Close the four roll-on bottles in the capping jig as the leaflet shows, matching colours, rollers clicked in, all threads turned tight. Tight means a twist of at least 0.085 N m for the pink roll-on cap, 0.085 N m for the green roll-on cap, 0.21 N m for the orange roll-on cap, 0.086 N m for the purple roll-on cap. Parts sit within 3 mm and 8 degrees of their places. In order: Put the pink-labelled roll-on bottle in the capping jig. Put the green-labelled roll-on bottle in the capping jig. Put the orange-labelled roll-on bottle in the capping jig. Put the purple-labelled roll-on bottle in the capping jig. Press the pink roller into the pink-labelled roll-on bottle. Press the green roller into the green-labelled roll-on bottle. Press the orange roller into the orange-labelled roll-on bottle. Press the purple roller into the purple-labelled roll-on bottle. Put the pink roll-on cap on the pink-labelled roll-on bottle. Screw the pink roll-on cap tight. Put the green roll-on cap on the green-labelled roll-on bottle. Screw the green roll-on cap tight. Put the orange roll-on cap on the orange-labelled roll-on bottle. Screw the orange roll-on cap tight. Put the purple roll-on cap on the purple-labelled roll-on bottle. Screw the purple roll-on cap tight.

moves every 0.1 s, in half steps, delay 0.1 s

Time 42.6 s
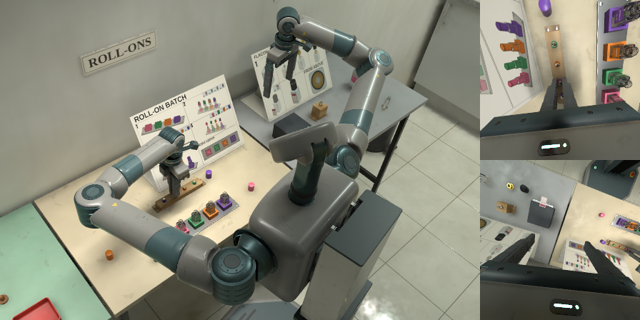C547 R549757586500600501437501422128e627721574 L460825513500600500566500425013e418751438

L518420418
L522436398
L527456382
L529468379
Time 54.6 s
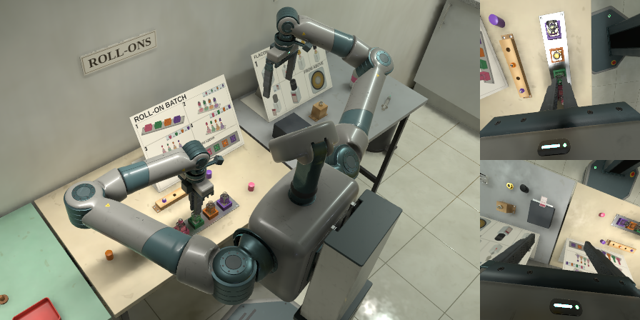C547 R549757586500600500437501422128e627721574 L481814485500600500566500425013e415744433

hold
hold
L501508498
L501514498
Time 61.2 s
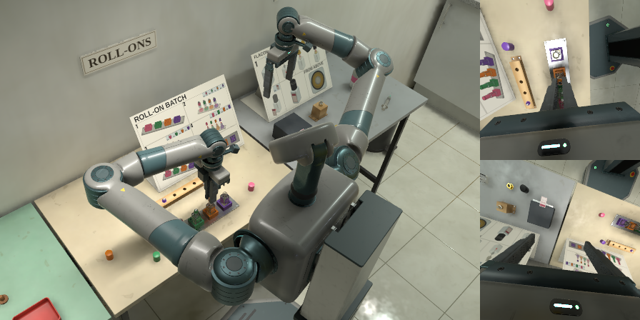C547 R549757586500600501437501422128e627721574 L493811495500600500566500425013e424742447

L502514501
L501516498
L501520498
L500522496
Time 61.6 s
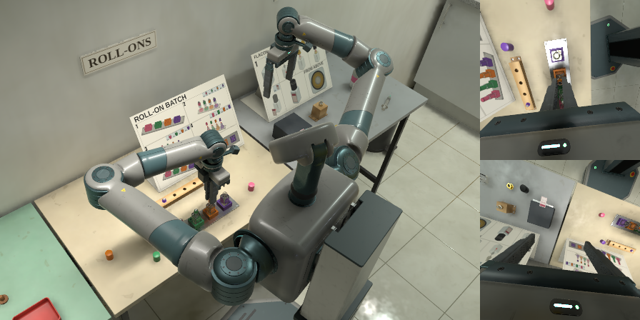C547 R549757586500600501437501422128e627721574 L493813496500600500566500425013e424743448

L500524496
L500524496
hold
hold
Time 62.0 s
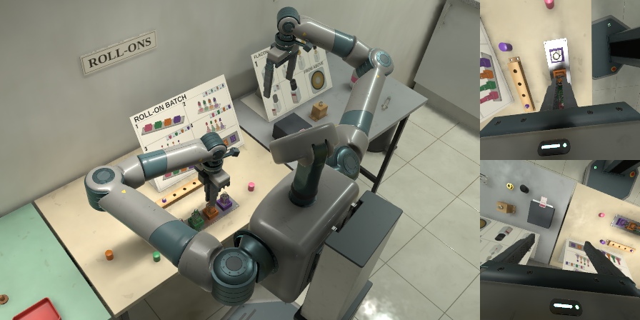C547 R550757585500600501437501422128e627721574 L494815496500600500566501425013e424745447

L499512497
L500504496
L500494496
L500486496
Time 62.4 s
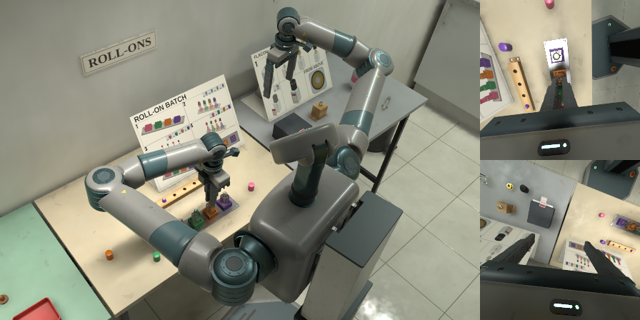C547 R549757585500600501437501422128e627721574 L494815496500600500566500425013e424745448

L500484496
hold
hold
hold
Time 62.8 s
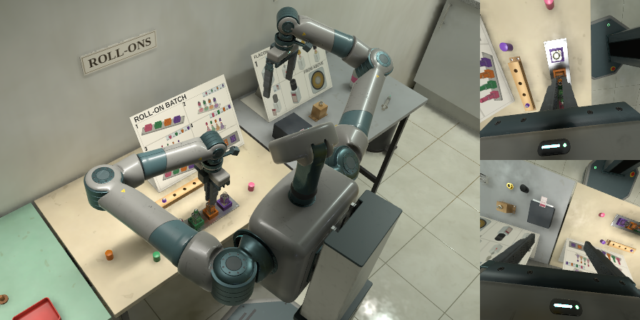C547 R549757586500600501437501422128e627721574 L494813496500600500566500425013e424744447

hold
hold
hold
L499506497
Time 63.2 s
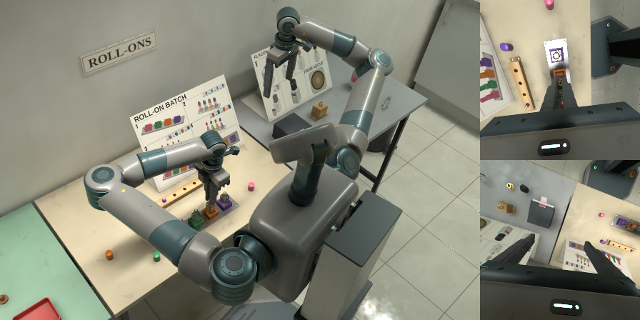C547 R549757586500600501437501422128e627721574 L494813496500600500566500425013e424743447

L499512497
L501512498
L501506498500500500512
hold
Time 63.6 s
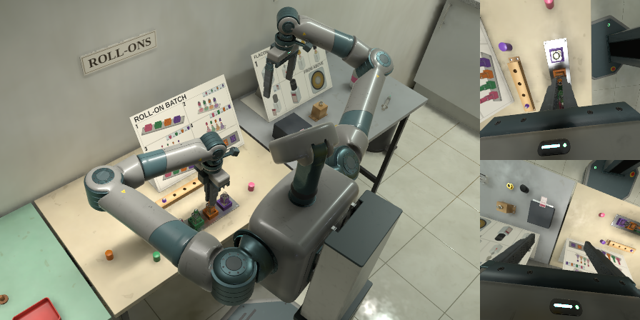C547 R549757586500600501437501422128e627721574 L494815496500600500566500425013e424745447

hold
L499500497
L499496497
L497476498
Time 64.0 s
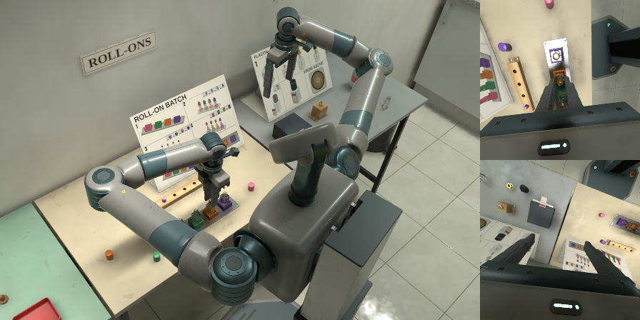C547 R549757586500600501437501422128e627721574 L494815496500600500566500425025e424745448

L489452499
L458440506502500501503
L423444515500500500504
L392462522
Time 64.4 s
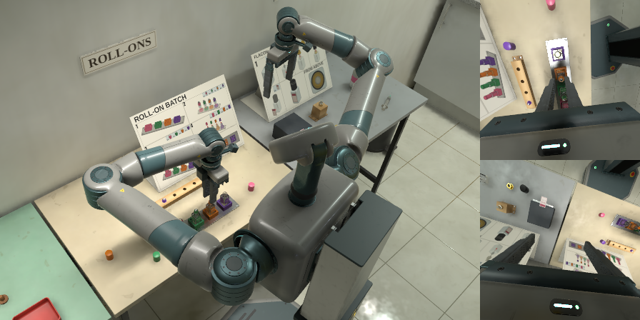C547 R549757586500600500437500422128e627721574 L492809496500600500566500425028e423741446

L376480525
L371496527e466500442
L373506528502500501504e473504450
L383530524e478514458
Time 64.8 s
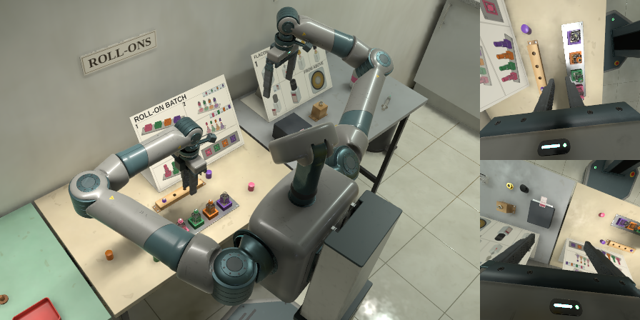C547 R549757585500600501437501422128e627721574 L472805501501600500566499425029e417739436

L397554521e484532471
L423570515e489544478
L449574509
L476566503
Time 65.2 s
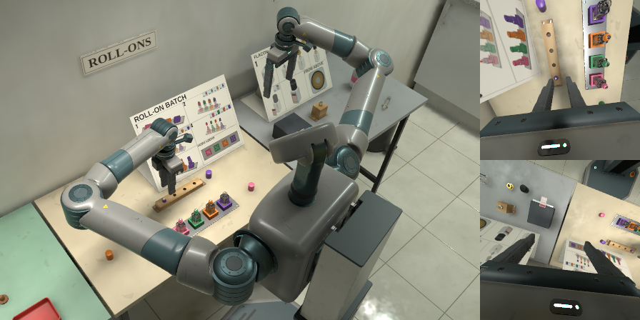C547 R549757586500600501437500422128e627721574 L455812505501600500566499425033e413743430

L491552500
L498530499
hold
L501502498
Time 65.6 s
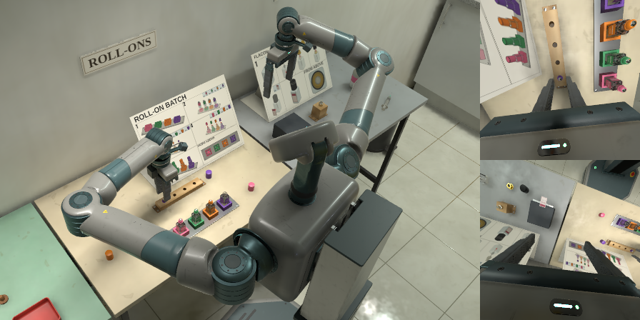C547 R549757586500600501437500422128e627721574 L452822505500600500566500425033e413749429

hold
hold
L502510497
L502522497
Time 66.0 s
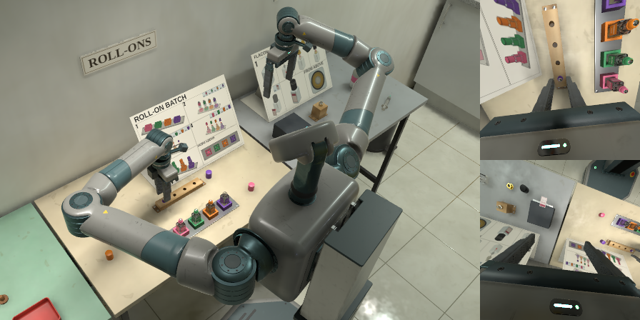C547 R549757586500600501437501422128e627721574 L452822505500600500566500425033e413749429

L502530497
L501530498
L501520498
hold
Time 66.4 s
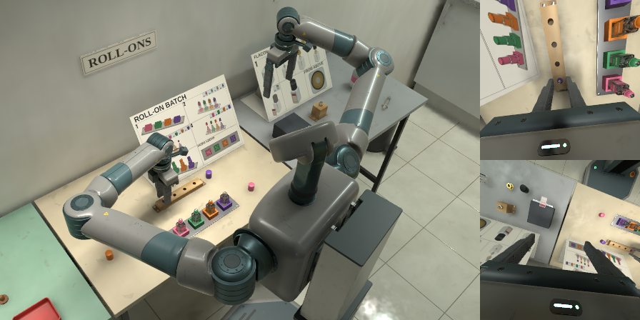C547 R549757586500600501437501422128e627721574 L452827505500600500566500425033e413752429

hold
hold
L499498497500500500468
hold
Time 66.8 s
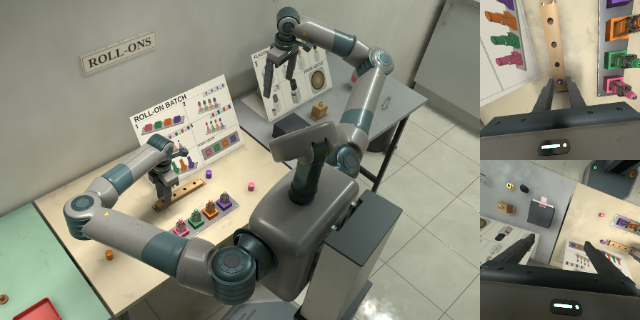C547 R549757586500600501437501422128e627721574 L452828505500600500566500425032e414752429

hold
hold
L502498497
hold
hold
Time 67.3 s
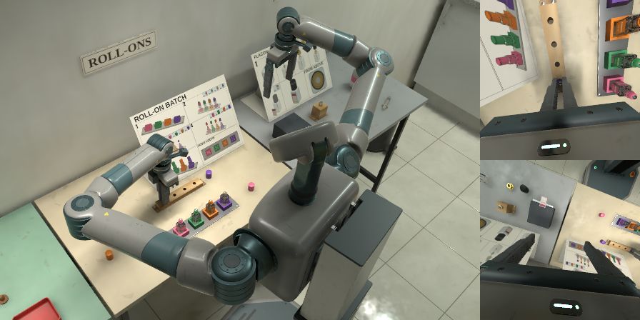C547 R549757586500600501437501422128e627721574 L452828505500600500566500425013e414752429

hold
L501474498
L505448498
L529422498
L557412497
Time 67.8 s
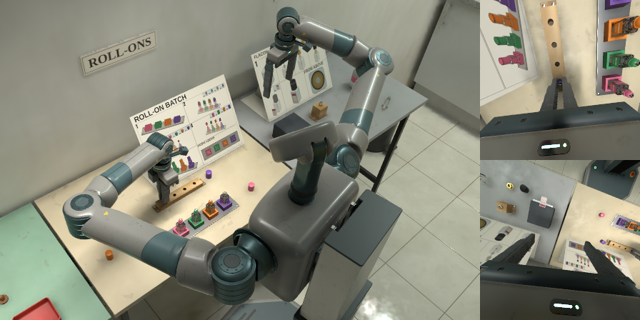C547 R549757586500600500437501422128e627721574 L452825505500600500566500425013e413751429

L588424498
L610444499
L625464498
L631472499
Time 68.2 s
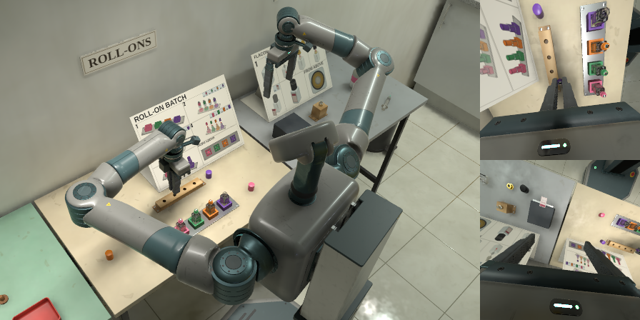C547 R549757585500600501437501422128e627721574 L464812506500600500566501425013e416744435

L632478498
L632480498
L625484497
L616488498e558490569
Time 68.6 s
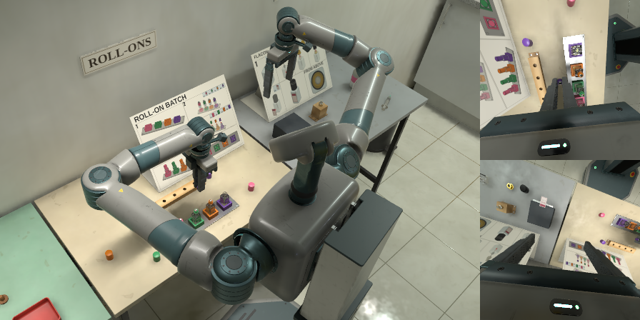C547 R549757586500600501437501422128e627720574 L486808506499600500566501425013e424741448

Re497502501 L595498498e550494558
L573508497
L545514498
L523520497
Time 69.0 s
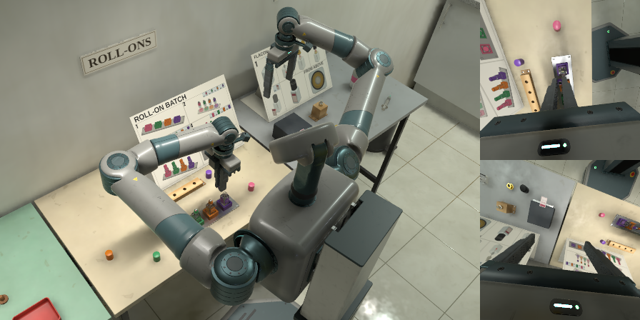C547 R549757586500600501437500422128e627721574 L503808506499600500566501425013e433740458

L508514498
L501508498
hold
hold
